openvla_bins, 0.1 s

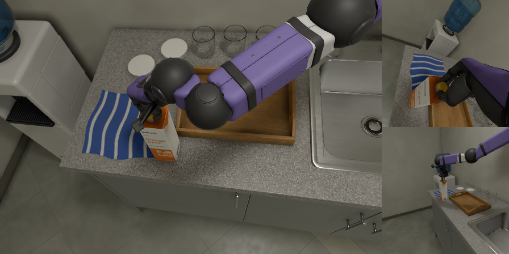R -100 -36 688, 10 47 88, -72 -57 39, 20, tips 15 28 122, 23 62 123, 6 64 123, -8 29 64, -17 31 56. Base. Camera 1727, -11 -47 -88

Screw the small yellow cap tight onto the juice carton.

128 128 128 128 128 128 15 127 124 129 128 129 129 128 130 129 128 128 128 128 128 128 128 128 128
